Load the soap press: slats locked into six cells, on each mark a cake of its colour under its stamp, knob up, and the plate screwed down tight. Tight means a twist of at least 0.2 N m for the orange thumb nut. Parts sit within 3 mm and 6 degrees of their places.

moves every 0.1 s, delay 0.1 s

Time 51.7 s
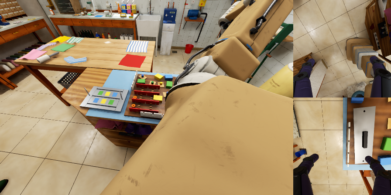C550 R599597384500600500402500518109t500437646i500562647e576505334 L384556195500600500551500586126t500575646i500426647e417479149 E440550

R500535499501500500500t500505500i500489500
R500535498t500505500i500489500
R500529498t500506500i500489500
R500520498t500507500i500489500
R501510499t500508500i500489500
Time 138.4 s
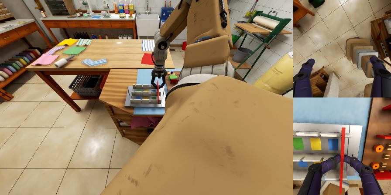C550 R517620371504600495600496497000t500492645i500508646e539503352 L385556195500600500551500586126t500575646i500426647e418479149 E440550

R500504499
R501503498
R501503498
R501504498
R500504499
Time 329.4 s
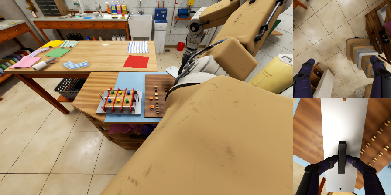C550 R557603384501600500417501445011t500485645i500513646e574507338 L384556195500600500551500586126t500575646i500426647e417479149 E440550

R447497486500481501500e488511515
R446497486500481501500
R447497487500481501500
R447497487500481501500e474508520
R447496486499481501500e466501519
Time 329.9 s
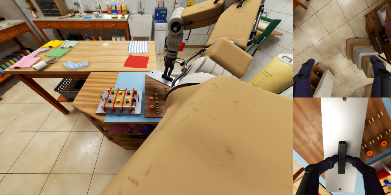C550 R529603378501600501441501420011t500485645i500513646e567512346 L385556195500600500551500586126t500575646i500426647e418479149 E440550

R446496486500480501500e460494516
R445496486500480501500e455487512
R446496486500481501500
R445496486500481501500
R449496488500482502500
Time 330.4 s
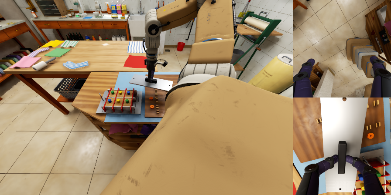C550 R501604371501600500471500404011t500485645i500513646e546508353 L385556195500600500551500586126t500575646i500426647e418479148 E440550

R454495489500483502500
R467495492500487502500
R479495494500492501500
R491495497
hold
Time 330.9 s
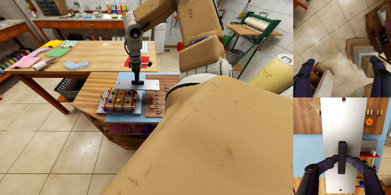C550 R482604367501600500496500400011t500485645i500513646e527504353 L385556195500600500551500586126t500575646i500426647e418479148 E440550

R500496499500500501500
hold
B501501500
B505507500
B513519500
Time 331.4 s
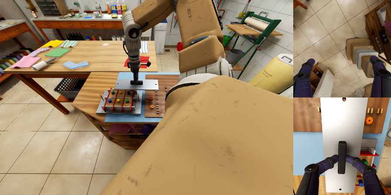C550 R481604367500600500497500400011t500485645i500513646e526503353 L385556195500600500551500586126t500575646i500426647e418479148 E440550

B521532500
B528543500
B531547501
B529543501
B525537500
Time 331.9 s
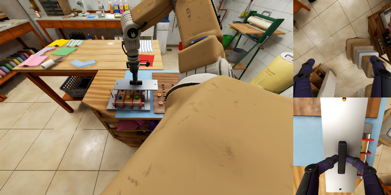C550 R480603366500600500497500400011t500485645i500513646e526503353 L384557194501600500551500586126t500575646i500426647e418480148 E440550

B517525500
hold
hold
hold
hold
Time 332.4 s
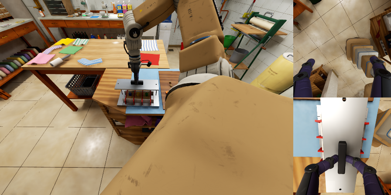C550 R482603367500600500497500400011t500485645i500513646e528504353 L386556195500600500551500586126t500575646i500426647e419479148 E440550

hold
hold
hold
hold
hold
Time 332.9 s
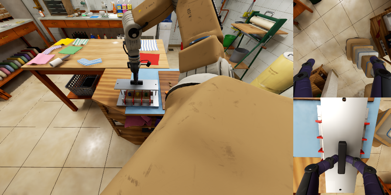C550 R481604367500600500497500400011t500485645i500513646e527503353 L385556195500600500551500586126t500575646i500426647e418479148 E440550

hold
hold
R502499499
R504501500
R504501500
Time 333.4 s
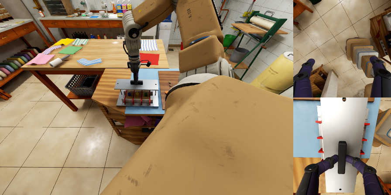C550 R481604367500600500497500400011t500485645i500513646e527504353 L385556195500600500551500586126t500575646i500426647e418479148 E440550

hold
hold
hold
R500497498
R500500498500500501500
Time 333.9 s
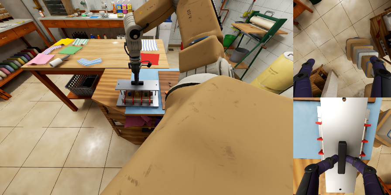C550 R482605367500600500497500400011t500485645i500513646e527504353 L385556195500600500551500586126t500575646i500426647e418479148 E440550

R501502498500501502500
R502503498
R501502498500500501500
R501502498500500501500
R500502498
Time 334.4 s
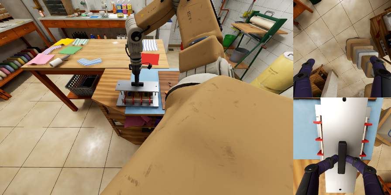C550 R482608367498600499496499400011t500485645i500513646e528506354 L385556195500600500551500586126t500575646i500426647e418479148 E440550

R501502498
R500502498
R501502499
R501502499
R501501499
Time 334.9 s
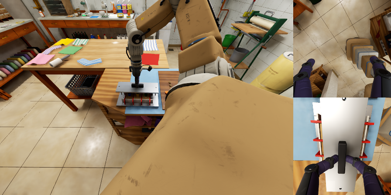C550 R482611367497600499496499400011t500485645i500513646e527508355 L385556195500600500551500586126t500575646i500426647e418479148 E440550

R500501498
R500502498
R500502498
R501501499
R501501499
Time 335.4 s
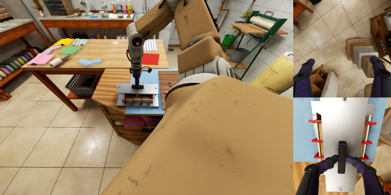C550 R482613367497600499496499400011t500485645i500513646e527509356 L385556195500600500551500586126t500575646i500426647e418479148 E440550

R501501498
hold
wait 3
R500499498t500518492i500474487
Rt500507497i500489496
Rt500499500i500501500
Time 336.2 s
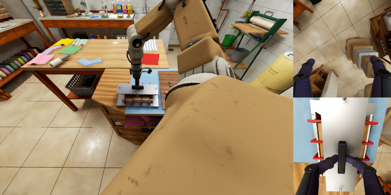C550 R482615367497600499496499400012t500485645i500513646e526510356 L385556195500600500551500586126t500575646i500426647e418479149 E440550

Rt500497500i500503500
R501499499t500496500i500505500
Rt500490500i500512500
Rt500489500
Rt500494500i500508500
Ri500503500
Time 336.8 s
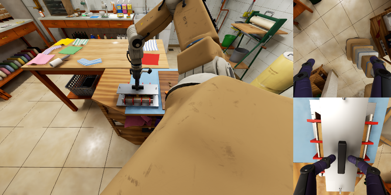C550 R482615367497600499496499400032t500475645i500523646e526510356 L385556195500600500551500586126t500575646i500426647e418479149 E440550

hold
hold
R500493499
R502487499
R510480499500498500500
R520476501500497500500
